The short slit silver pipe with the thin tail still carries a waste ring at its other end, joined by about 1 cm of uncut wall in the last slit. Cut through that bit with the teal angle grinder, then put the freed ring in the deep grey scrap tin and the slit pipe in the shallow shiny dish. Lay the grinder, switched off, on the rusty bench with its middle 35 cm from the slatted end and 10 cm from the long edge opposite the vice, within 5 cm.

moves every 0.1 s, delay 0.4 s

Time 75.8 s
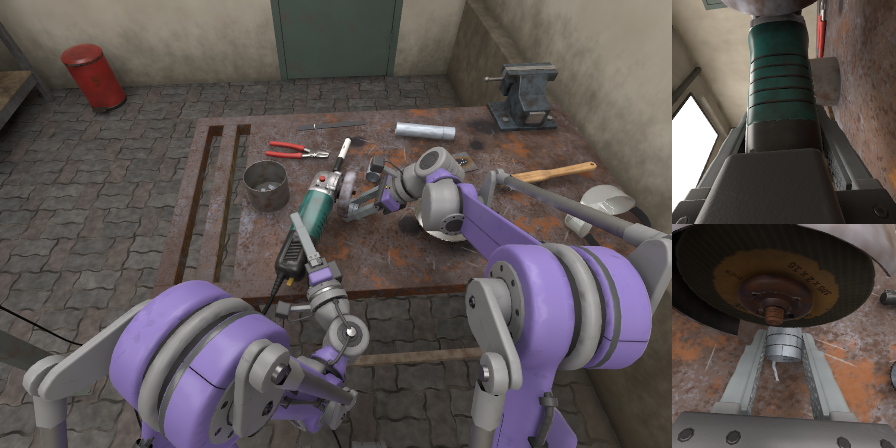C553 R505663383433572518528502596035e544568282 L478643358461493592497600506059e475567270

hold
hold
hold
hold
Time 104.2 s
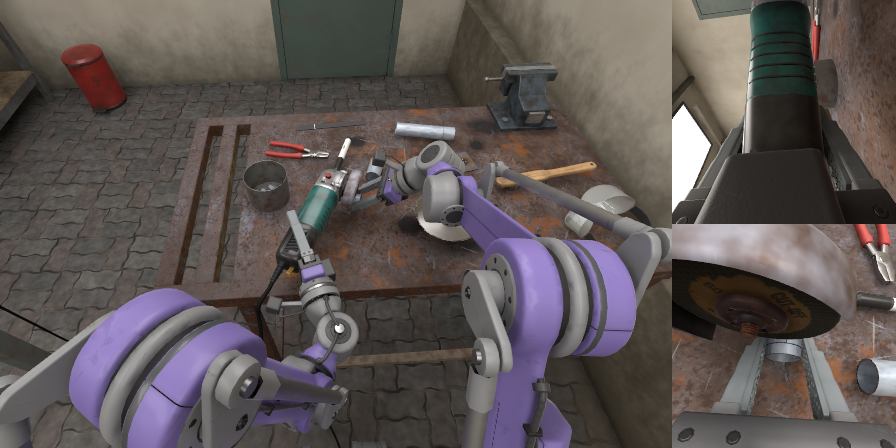C553 R508663391434571524527493596035e544570286 L477643360465497594498600502059e472564268

hold
hold
hold
hold
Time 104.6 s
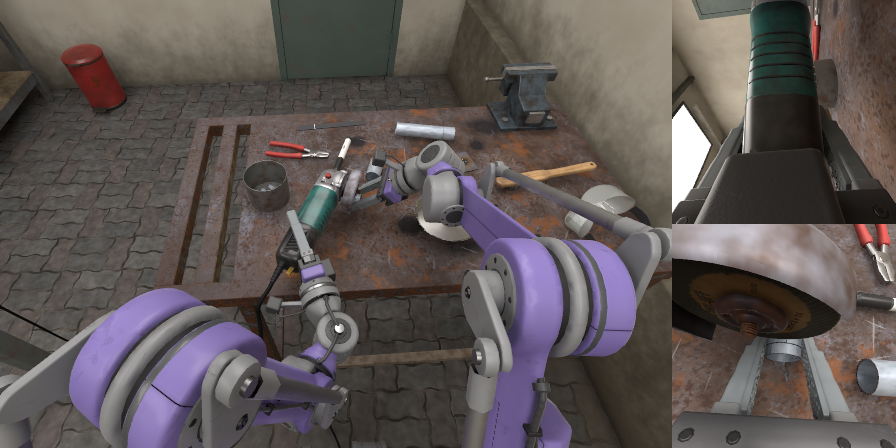C553 R508663391434571524527493596035e544570286 L477643360465497594498600502059e472564268

hold
hold
hold
hold
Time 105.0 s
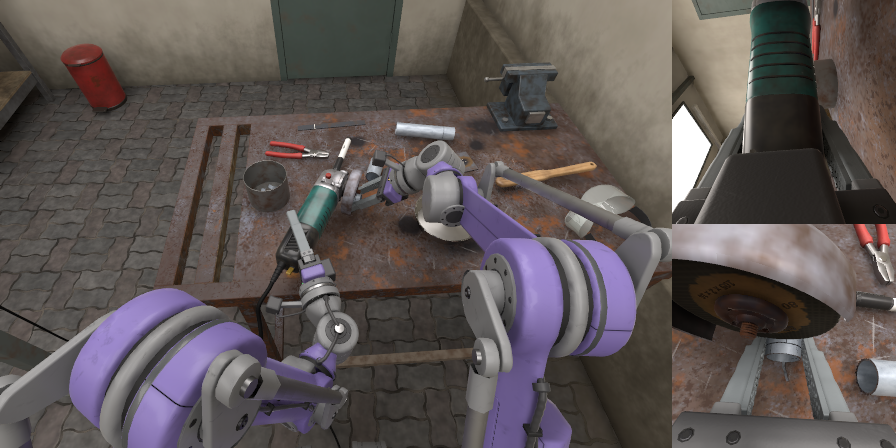C553 R508663391434571524527493596035e544570286 L477643360465497594498600502059e472564268

hold
hold
hold
hold
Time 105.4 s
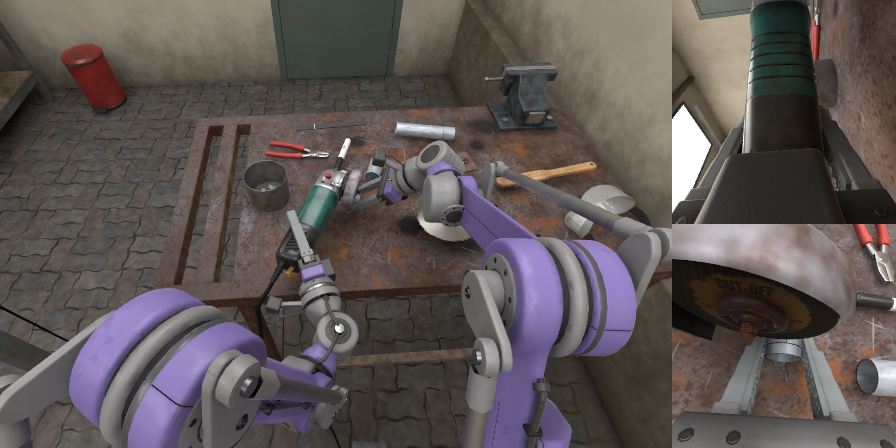C553 R508663391434571524528493596035e544570286 L477643360465497594498600502059e472564268

hold
hold
hold
hold
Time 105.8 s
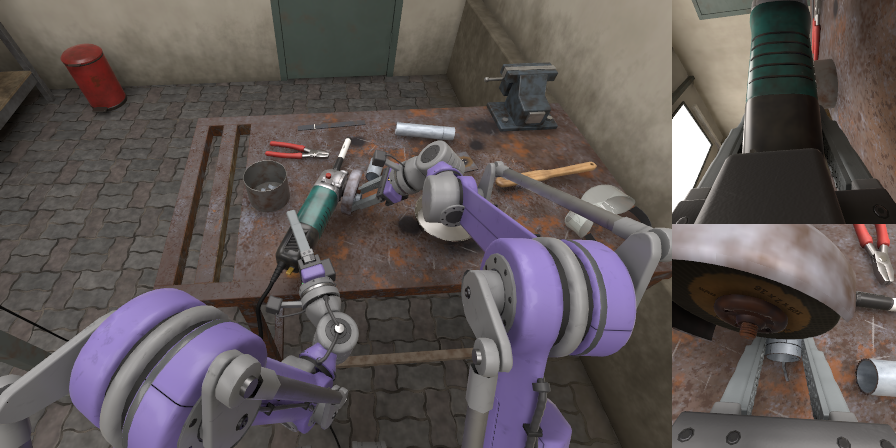C553 R508663391434571524528493596035e544570286 L477643360465497594498600502059e472564268

hold
hold
hold
L498492501
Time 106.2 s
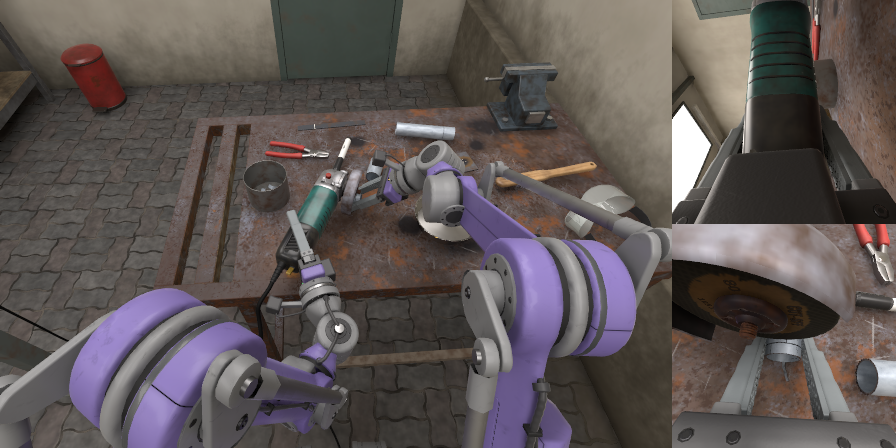C553 R508663391434571524528493596035e544570286 L477643360465497594498600502059e472564268

L496487501
L493487502
L491488502
L491490503
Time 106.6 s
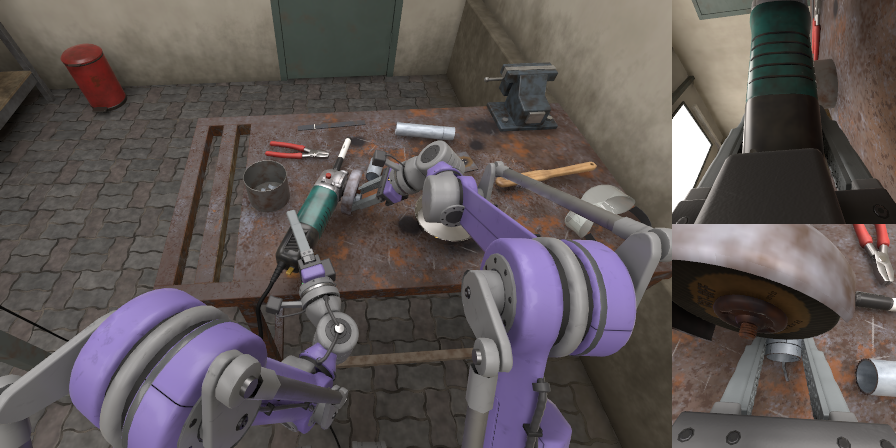C553 R508663391434571524528493596035e544570286 L476642360465498594498600502059e471564267

L491492503
L495495502
hold
L500497500
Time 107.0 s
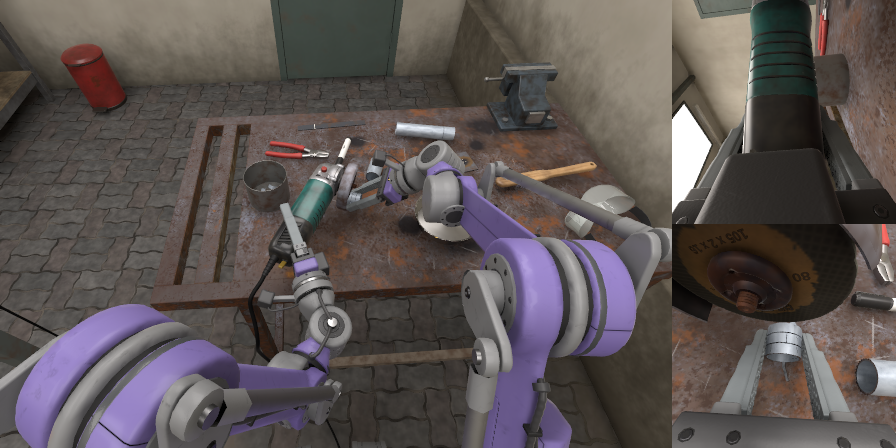C553 R508663391434571524528493596035e544570286 L473638361465497594498600502059e468561263

hold
hold
hold
hold
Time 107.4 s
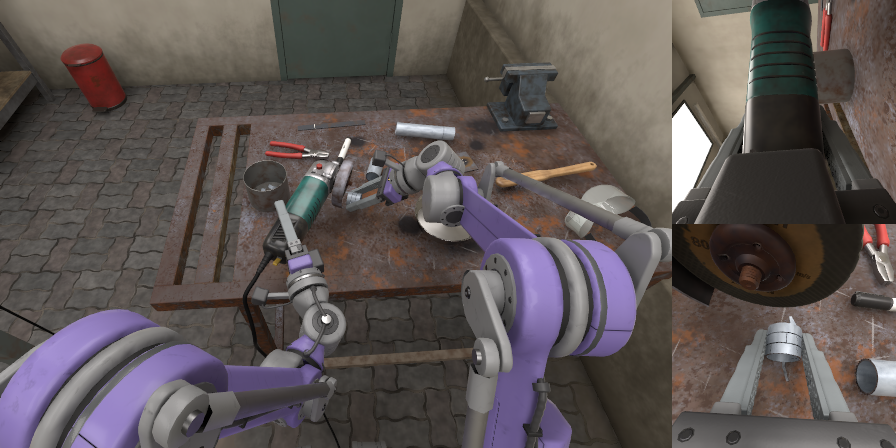C553 R508663391434571524528493596035e544570286 L471637361465497594498600503059e466561262

hold
hold
hold
hold
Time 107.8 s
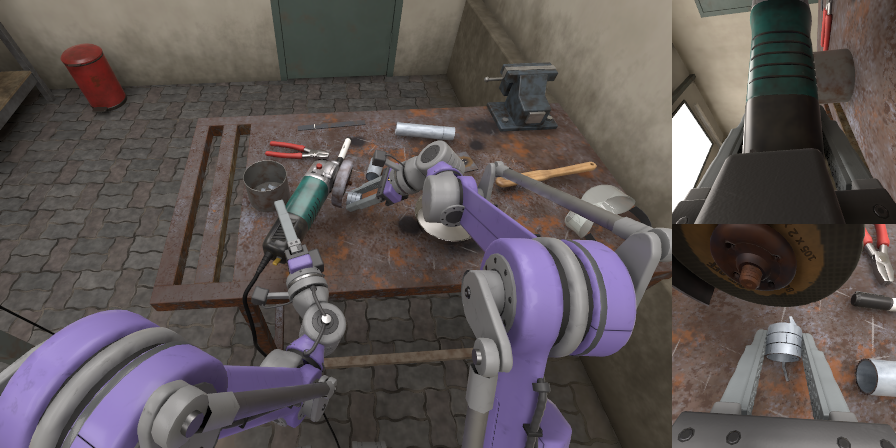C553 R508663391434571524528493596035e544570286 L471637361465497594498600503059e466561262

hold
hold
hold
hold
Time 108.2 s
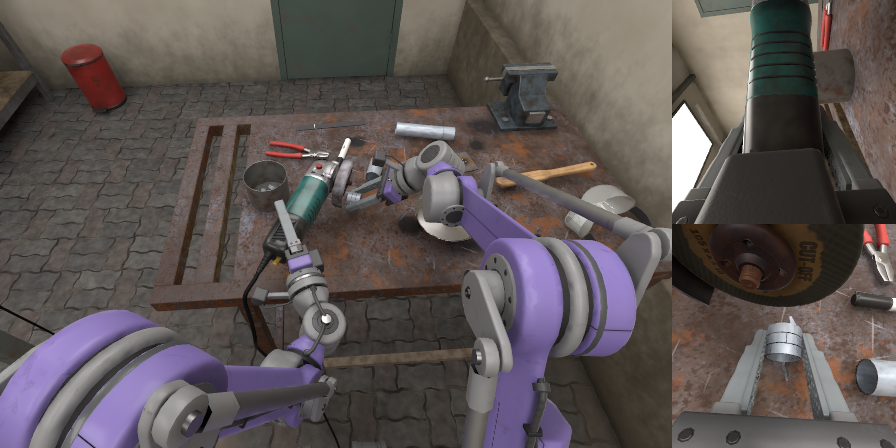C553 R508663391434571524528493596035e544570286 L471637361465497594498600503059e466561262

hold
hold
hold
hold
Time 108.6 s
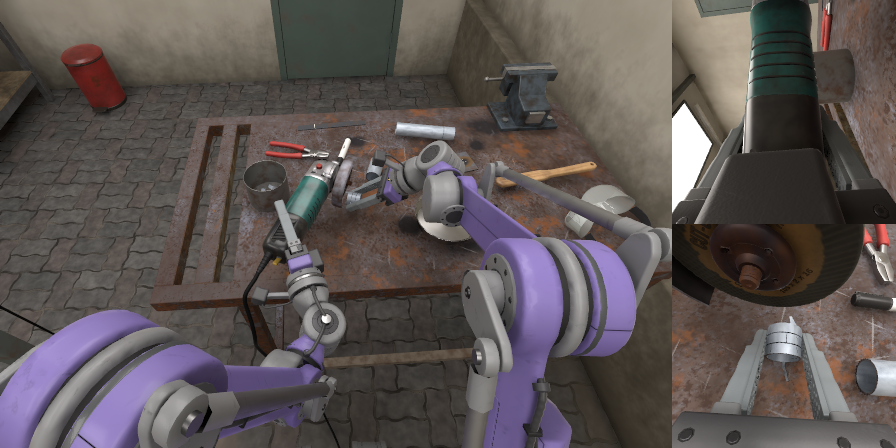C553 R508663391434571524528493596035e544570286 L471637361465497594498600503059e466561262

hold
hold
hold
hold
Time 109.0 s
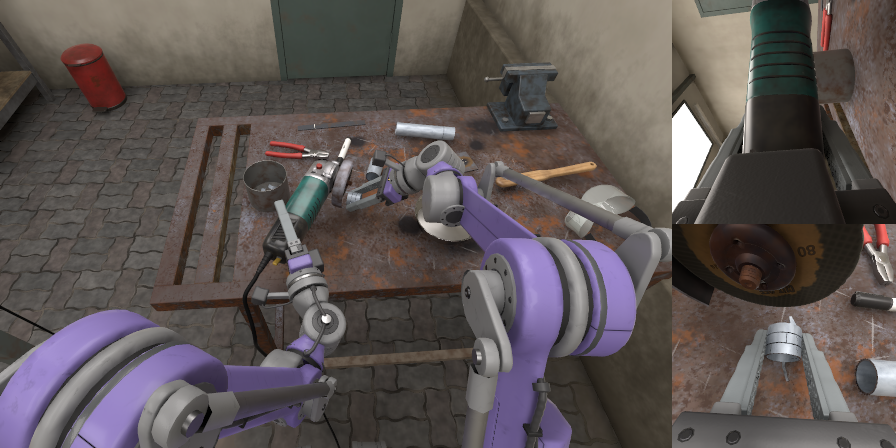C553 R508663391434571524528493596035e544570286 L471637361465497594498600503059e466561262

hold
hold
hold
hold
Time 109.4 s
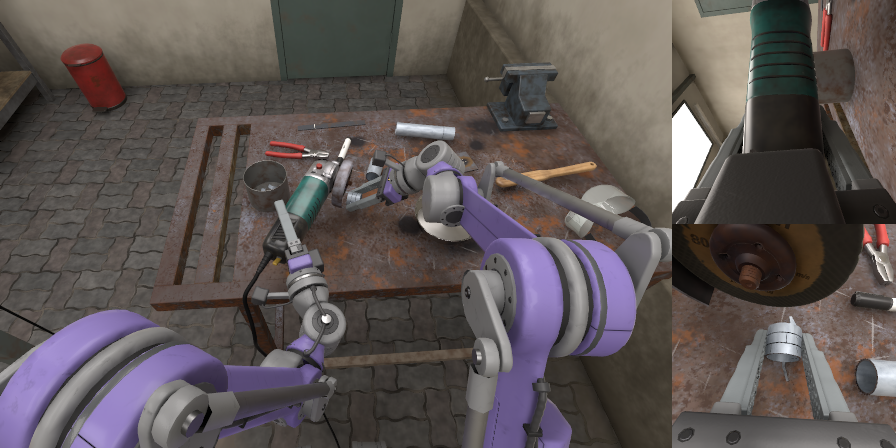C553 R508663391434571524528493596035e544570286 L471637361465497594498600503059e466561262

hold
hold
hold
hold
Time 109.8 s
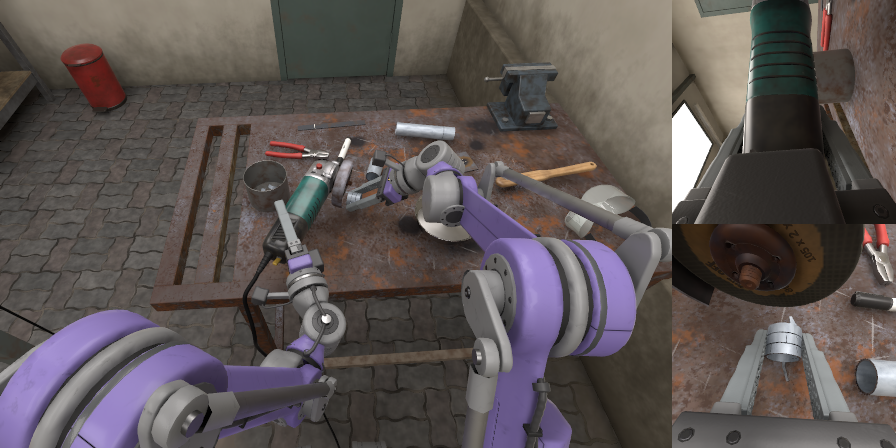C553 R508663391434571524528493596035e544570286 L471637361465497594498600503059e466561262

hold
hold
hold
hold
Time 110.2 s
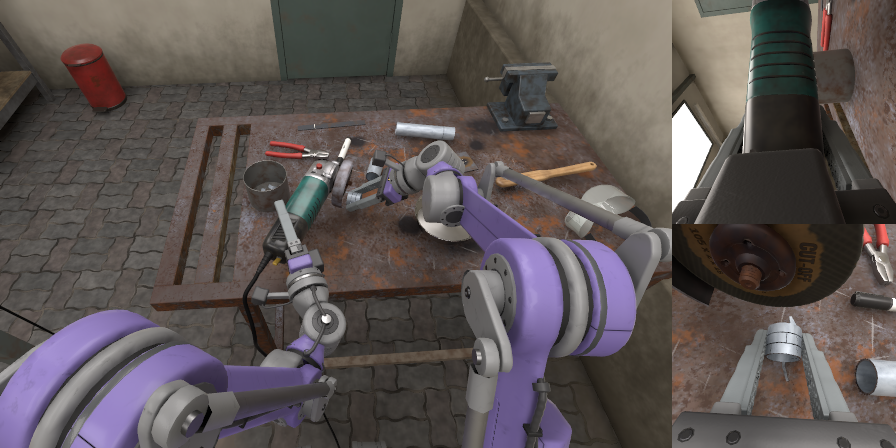C553 R508663391434571524528493596035e544570286 L471637361465497594498600503059e466561262

hold
hold
hold
hold
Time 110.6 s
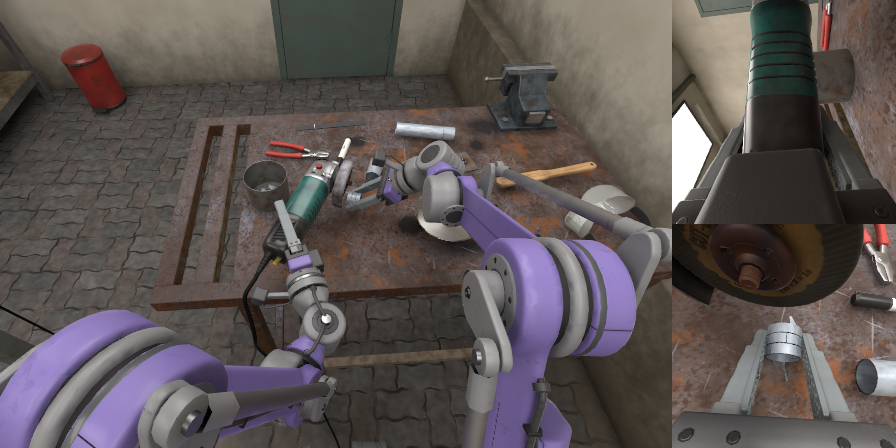C553 R508663391434571524528493596035e544570286 L471637361465497594498600503059e466561262

hold
hold
R500501500 L500500499499500491500
R500500499499500500500 L501503499497500484500
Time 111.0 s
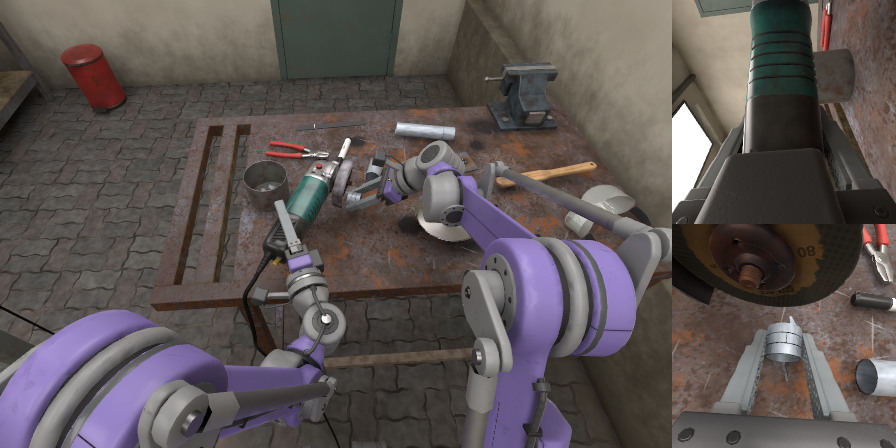C553 R508663391434571524528493596035e544570286 L471637361465497594498600503059e466561262

R500499499494500501500 L501503498496500482500
R499499499490500503510 L502504497496500482500
R499499499492500502508 L502505497496500481500
R500499499497500501500 L502505498496500481500
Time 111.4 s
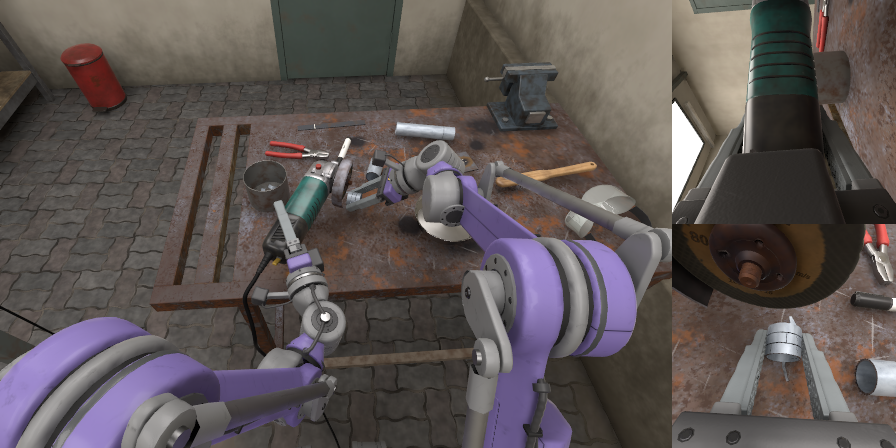C554 R513666391434572524527493596035e550573286 L477641361464502593505600499059e471563260

R501498499506500499500 L502505497497500482500
R502497499514500496500 L502505496497500482500
R503497498517500495500 L503505497497500482500
R503497498518500495500 L503505496497499482500
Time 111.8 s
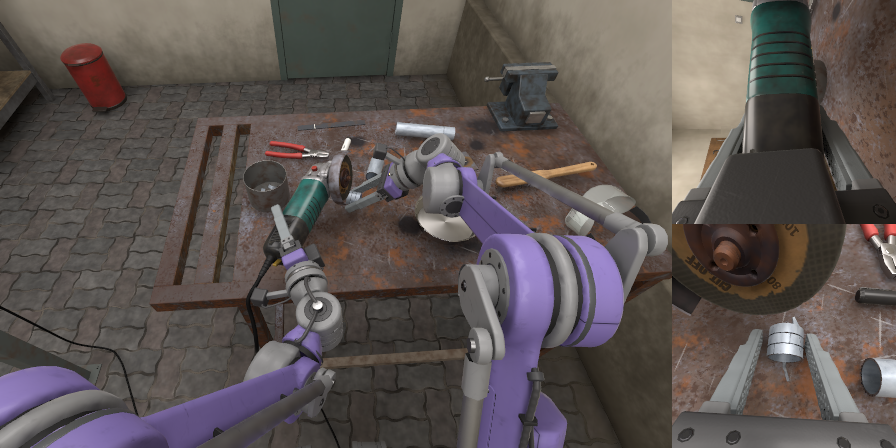C554 R513666391433572516527504596045e550575288 L477645361467520592530595490059e466559251

R502497499518500495500 L503506497496500482500
R501498499516500495460 L504507497497500482500
R500499499510500497460 L503506496497500482500
R500500499504500499490 L503505496497500482500
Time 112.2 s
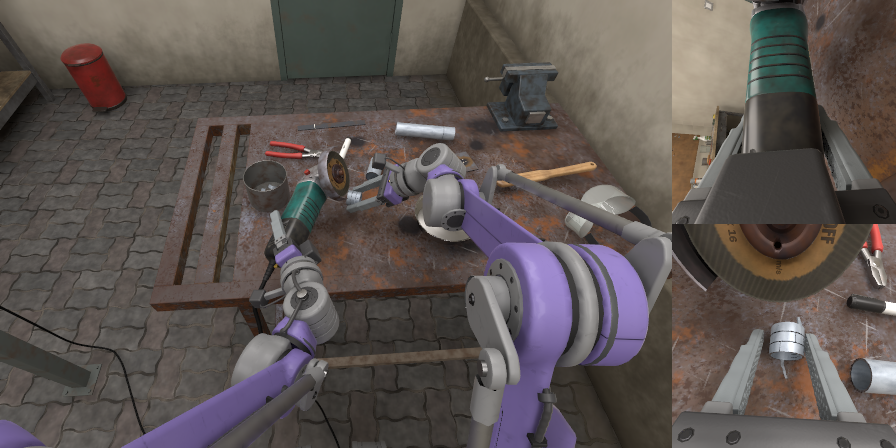C553 R509662390437570533527480594043e544567281 L473646359473538589555582482059e456554243

R500500499500500500490 L504505496497499482500
R500500499498500500490 L504506497497499482500
R500499500493500502500 L504506497497499482500
R500499500486500504500 L503505497498499482500
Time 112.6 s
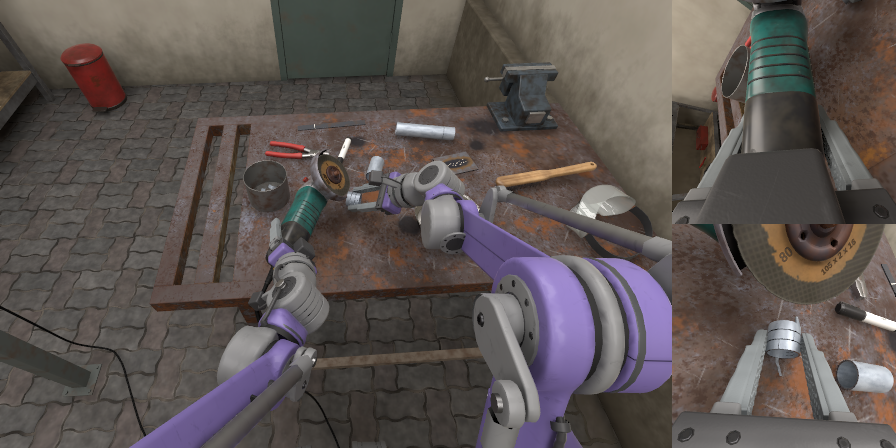C553 R509661390440567544526464590035e543565277 L474651358485552584573563474059e454553238

R500499499483500505500 L504505497498499482500
R500499499482500505500 L504505497497499482500
R500499499482500505500 L504505496497499482500
R500500500483500505500 L504505496498499483500
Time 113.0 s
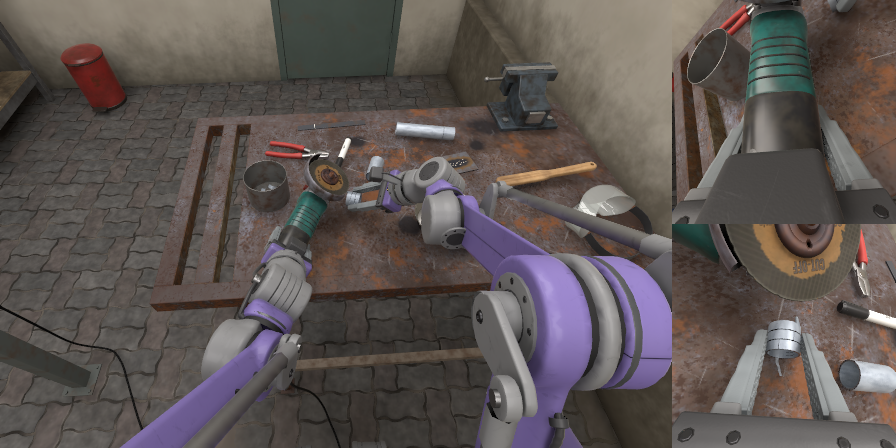C553 R509661390439569539526472592035e544565278 L476655357496561579585543470059e453553236

R501500500483500506500 L504505497498499483500
R501500499482500506500 L503505497497499484500
R500500499482500505500 L502503498500499489500
R499500500484500505510 L501501498
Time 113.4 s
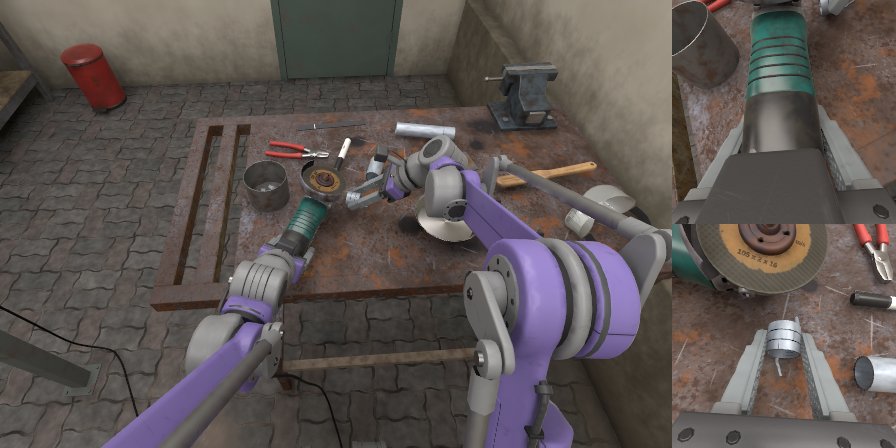C553 R509661390434572519528500596035e545570285 L478659356512567573593518468059e454553236

R500500500490500503509 L501500498502500499500
R501500499498500500507 L500499499
R500500499508500498500 L500499499
R499500499515500496500
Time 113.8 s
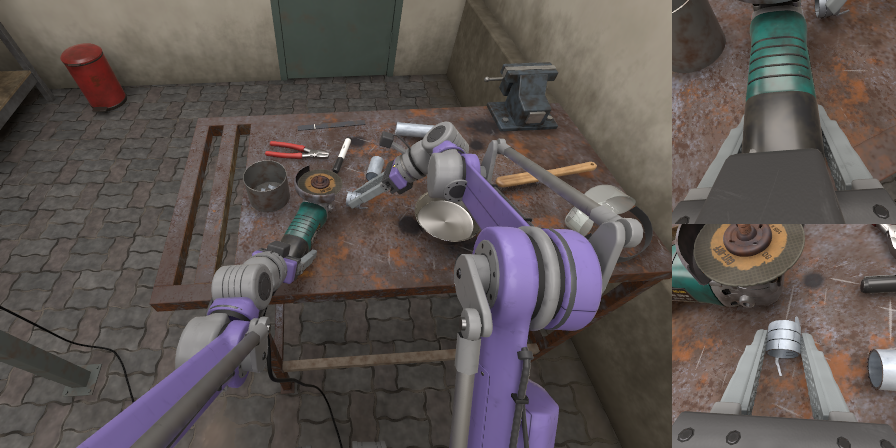C553 R509661390428569500527527592035e546577294 L479662356524567570595499469059e454553239

R499500499517500495500
R500500500518500495500
R500500500518500495500
R499500500516500495500
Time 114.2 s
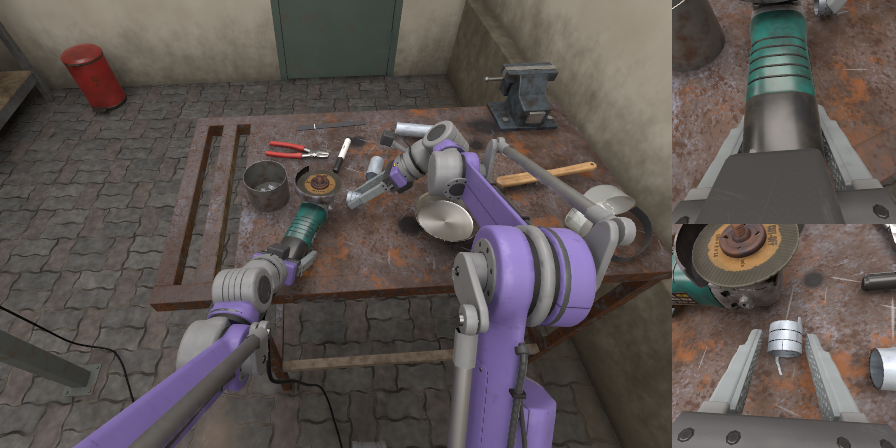C554 R514665390429570504527522594046e552580293 L484666356523566571595499469059e460557241

R499500500510500497500
hold
hold
hold
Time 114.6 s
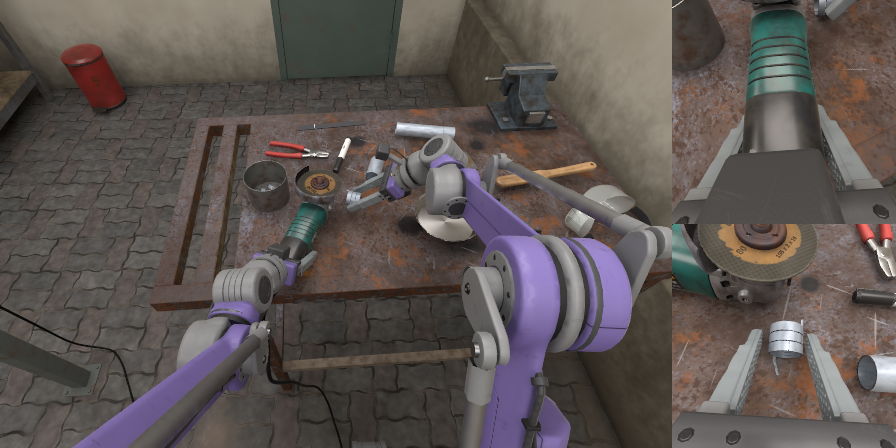C553 R508661390434572521528498596046e545571287 L479663356524567571595499469059e455554241

hold
hold
hold
hold
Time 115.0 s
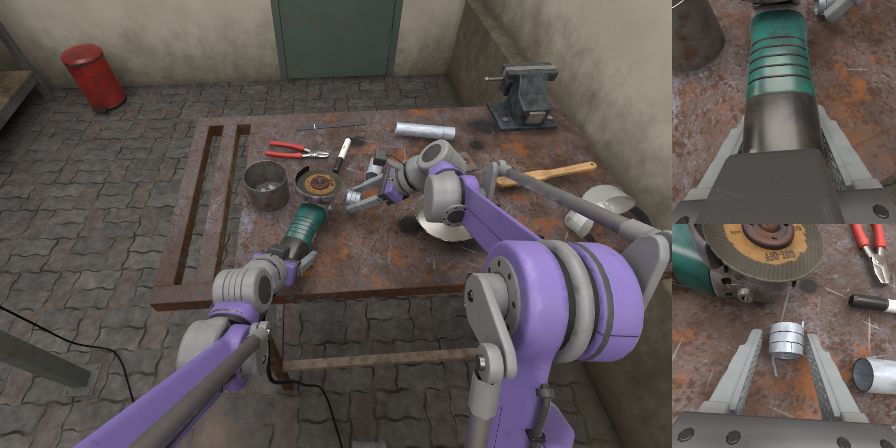C553 R508662390435572525528492596046e544569284 L479663356524567571595499469059e455554241

hold
hold
hold
hold
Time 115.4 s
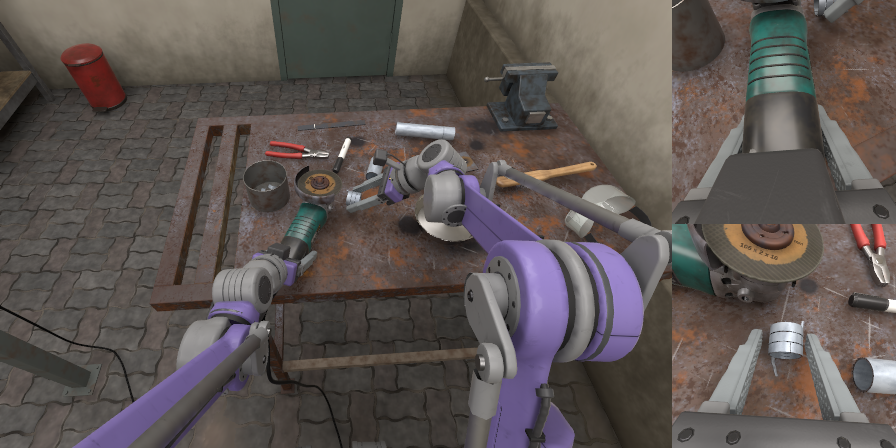C553 R508662390435572525528492596046e544569284 L479663356524567571595499469059e455554241

hold
hold
hold
hold
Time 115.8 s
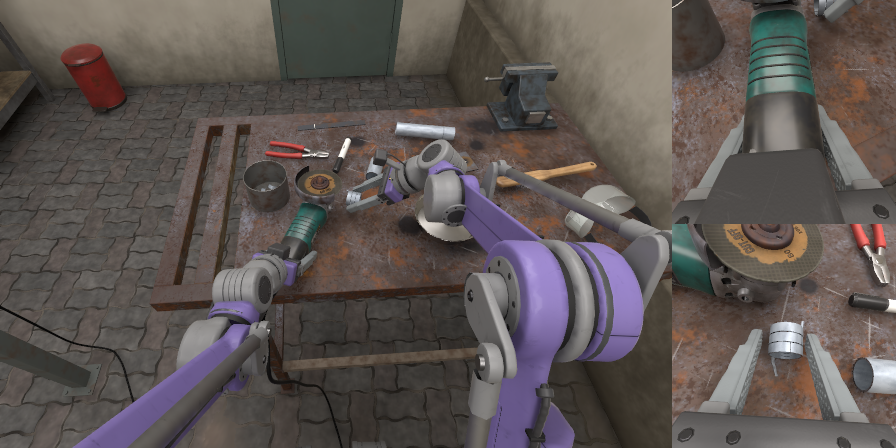C553 R508662390435572525528492596046e544569284 L479663356524567571595499469059e455554241

hold
hold
hold
hold
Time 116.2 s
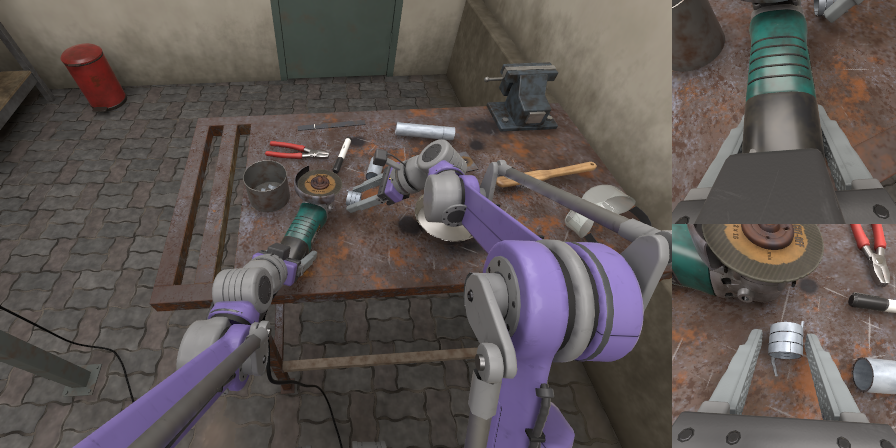C553 R508662390435572525528492596046e544569284 L479663356524567571595499469059e455554241

hold
hold
hold
hold
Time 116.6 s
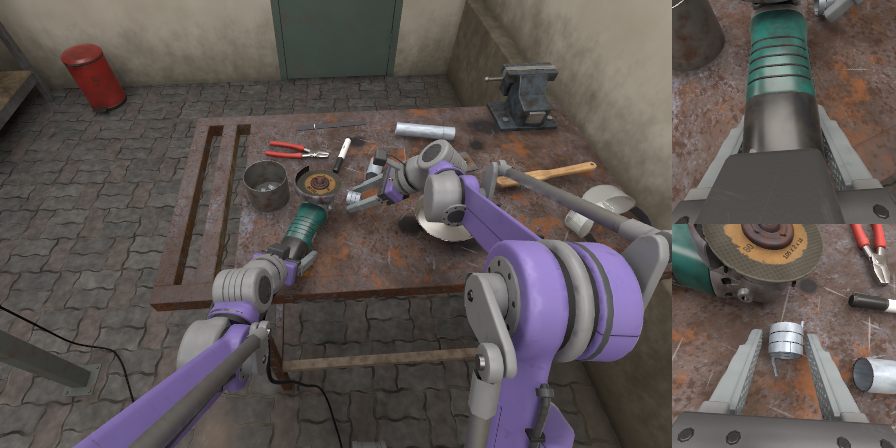C553 R508662390435572525528492596046e544569284 L479663356524567571595499469059e455554241

hold
L500496498502500498500
hold
hold
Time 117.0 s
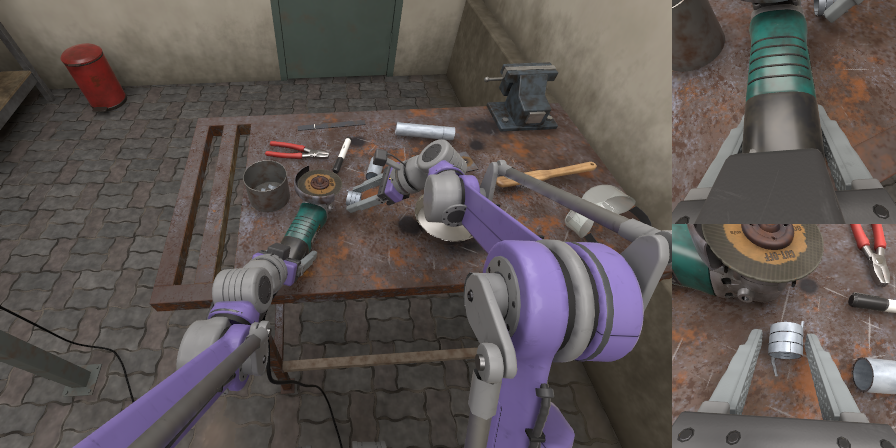C553 R508662390435572525528492596046e544569284 L479663356524567571595499469059e455554241

hold
L500496498502500498500
hold
hold
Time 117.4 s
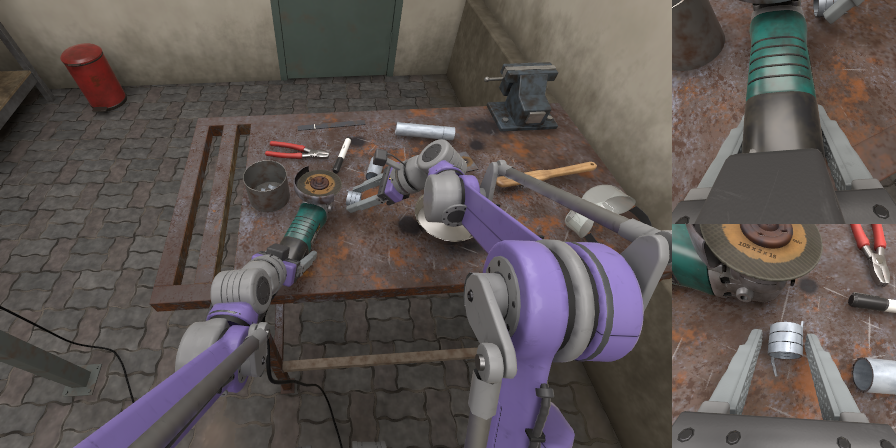C553 R508662390435572525528492596046e544569284 L479663355524566571595498469059e454554241

hold
hold
R499501501498500500500 L501501501499500503511
R498502502495500501500 L501501502498500504500
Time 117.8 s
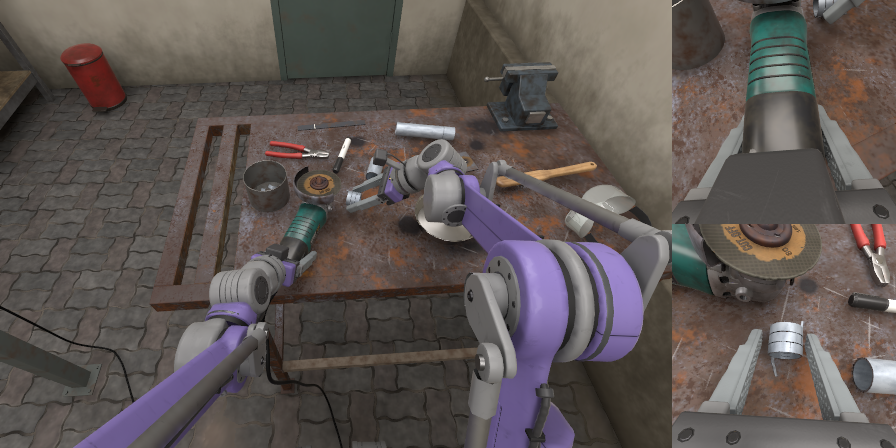C553 R508662390435572525528492596046e544569284 L479663355525566571595497469059e454553240

R498503502 L501500502497500503500
R498502502499500501460 L500501502494500502500
R499501500500500500460 L502501506490500503500
R500500500500500500460 L503501509487500504500
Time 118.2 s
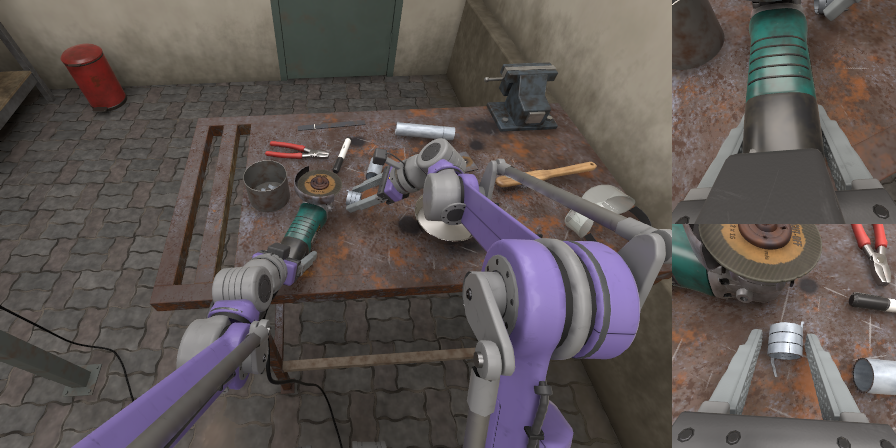C553 R508662391435572523528494596046e544569285 L479663356523568570595499469064e455554241

R500500500500500500490 L504500513488500504500
R500500500500500500490 L505500515490500503500
R500500500500500500490 L505501514
L503500511499500501460
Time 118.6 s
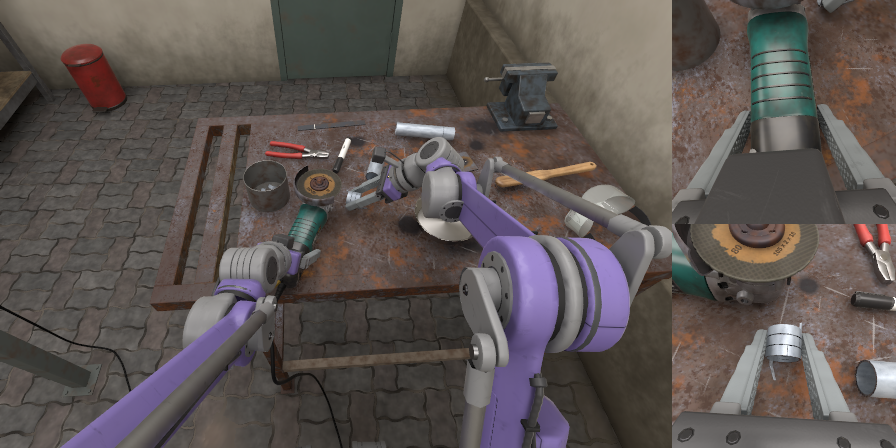C553 R507663391434572522528496596035e544571287 L480663359519578559595500469070e455554243

R500501500 L502499506500500500460
R500502500 L501500502500500500460
hold
R500503500 L499500501500500500460
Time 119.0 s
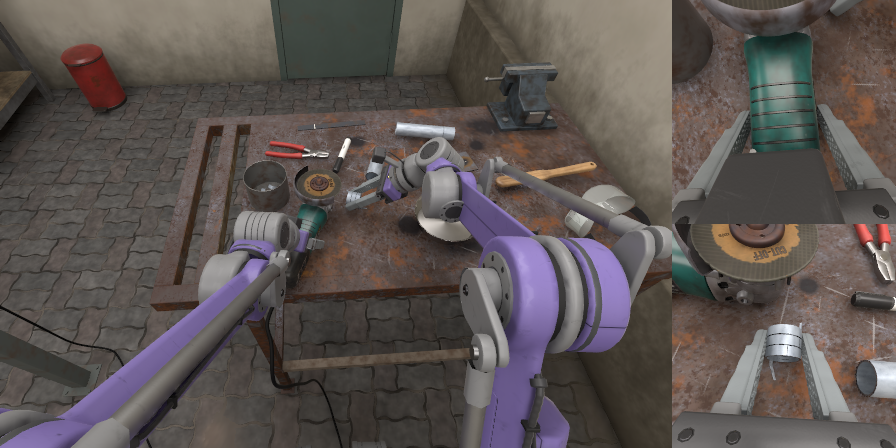C554 R513666391434572522527496596035e550574287 L487667364517584552595500470070e462558249

L499500501500500500490
L499500501500500500490
L499500501500500500490
hold
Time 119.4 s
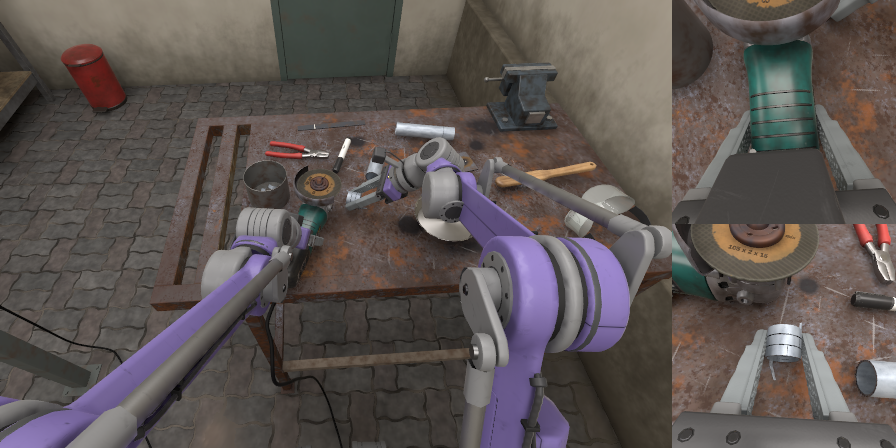C554 R513666392434572522527496596035e550574287 L487667365517584552595500469060e462559250

hold
hold
hold
hold
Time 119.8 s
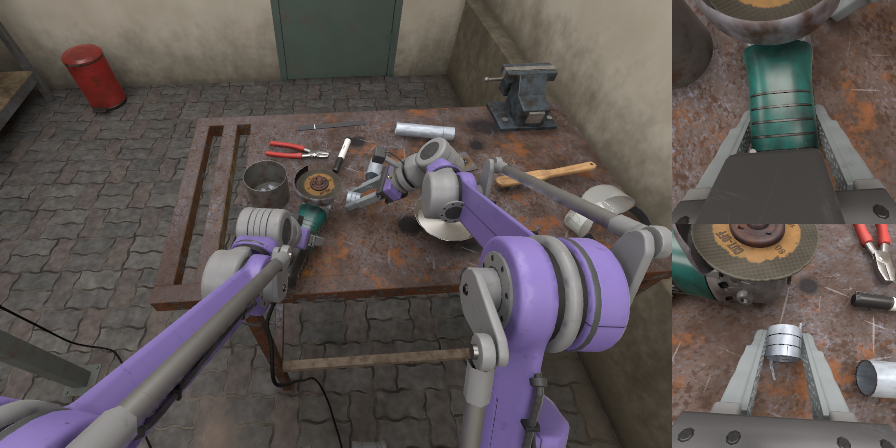C554 R513666392434571522527496596035e550574287 L487667365517584552595500469060e462559250

hold
hold
hold
hold
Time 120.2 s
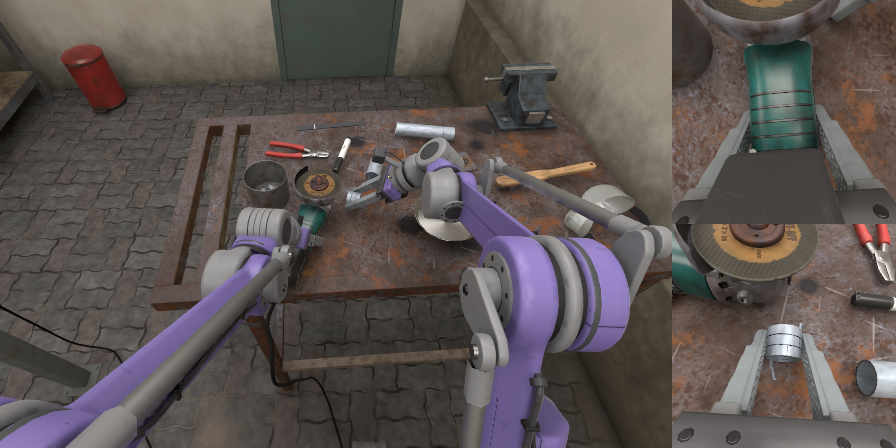C554 R513666392434571522527496596035e550574287 L487667365517584552595500469060e462559250

hold
hold
hold
hold
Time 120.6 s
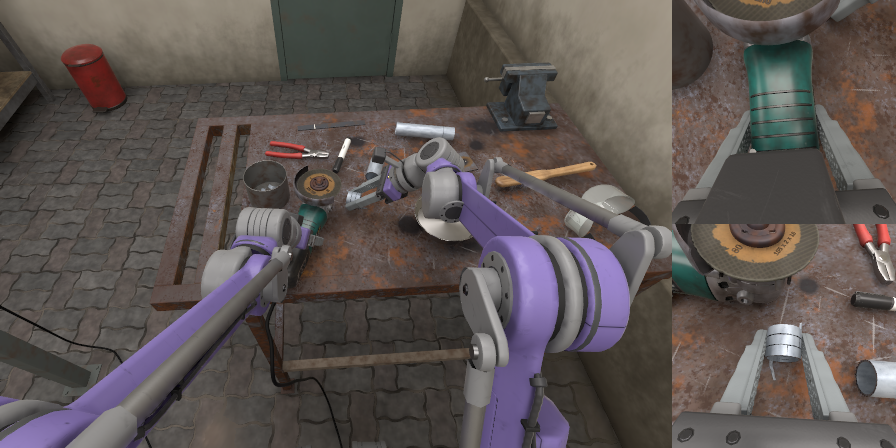C554 R513666392434572522527496596035e550574287 L487667365517584552595500469060e462559250

hold
hold
hold
hold
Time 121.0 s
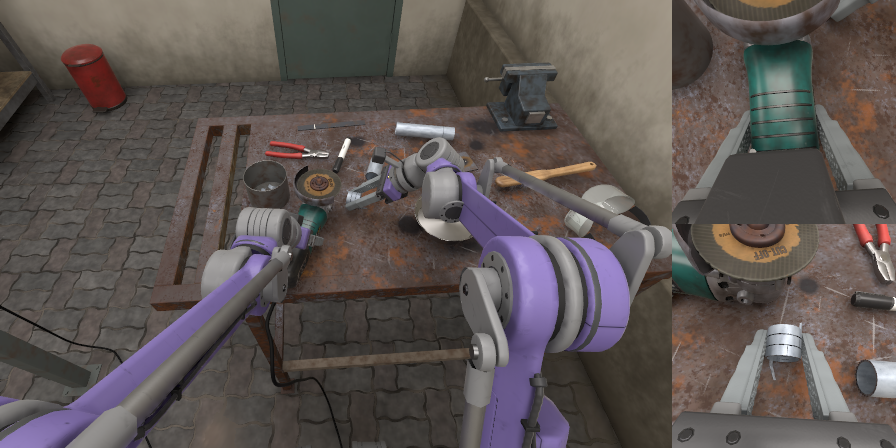C554 R513666392434572522527496596035e550574287 L487667365517584552595500469060e462559250

hold
hold
hold
L499496501
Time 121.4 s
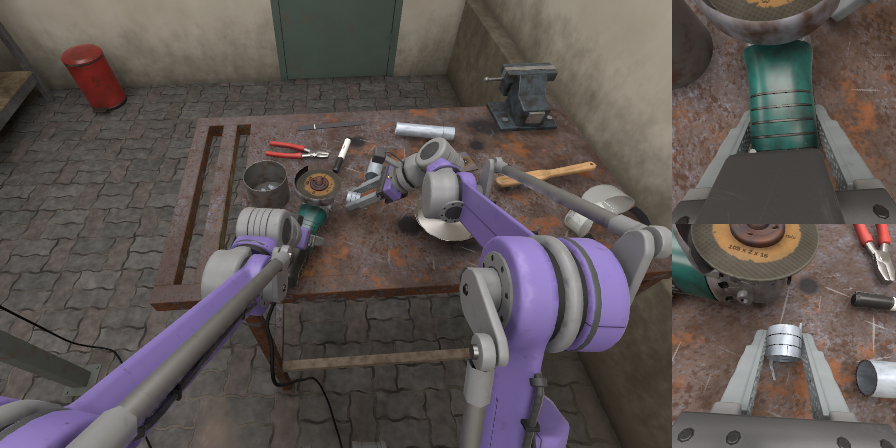C554 R513666392434572522527496596035e550574287 L487667365517584552595500469060e462559250

L499493501500500501500
L499489502502500507500
L500486503505500513500
L500485504506500516500
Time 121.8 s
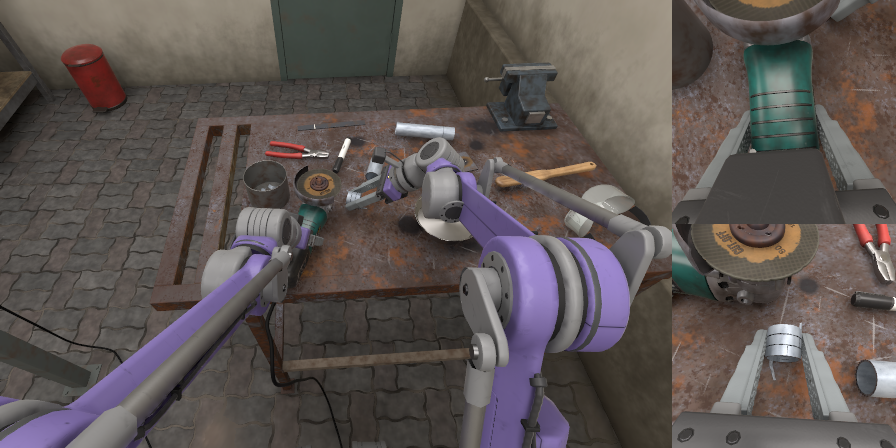C554 R513666392434572522527496596035e550574287 L487667365517584552595500469060e462559250

L500485504506501516500
L500481503506501516500
L500482503507500516500
L500485504507500516500
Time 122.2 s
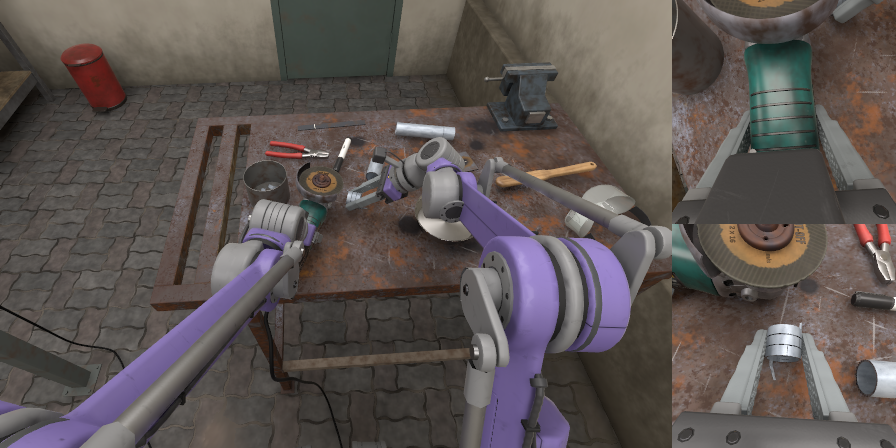C553 R507663391434572522528496596035e544571287 L481660366502584554594517470060e457555248

L500487504506501516500
L501487504505501516500
L500487504505500516500
L500487504506500516500
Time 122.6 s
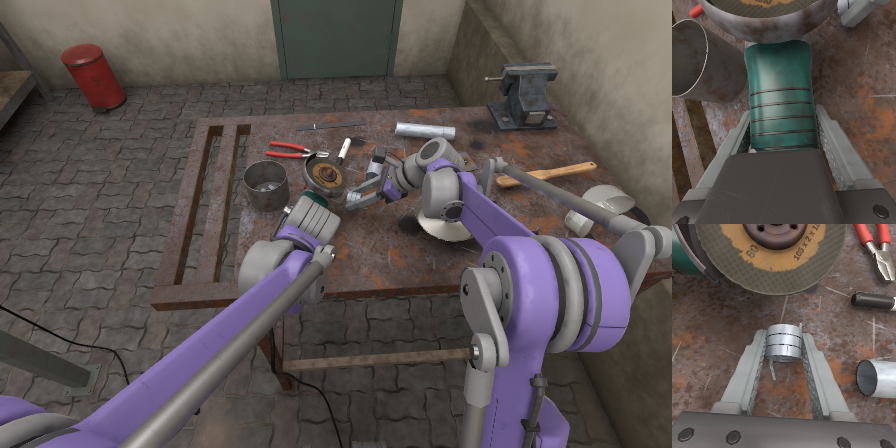C553 R507663391434572522528496596035e544571287 L481655368484578560588539473060e457555248

L501488503506500516500
L501488503505500517500
L500488504505500517500
L501489504506500516500
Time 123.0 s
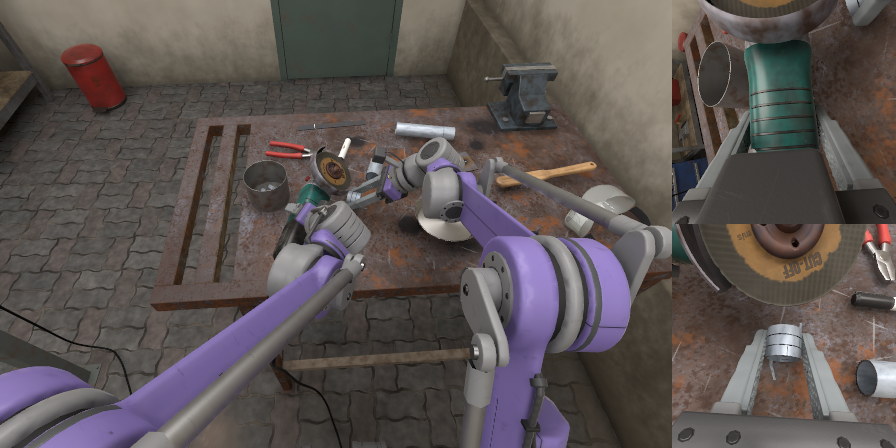C553 R507663391434572522528497596035e544571287 L480650370463566566573564477060e461557253

L501489503506500516500
L501489503505500516500
L501490503505500516500
L501491504505500516500
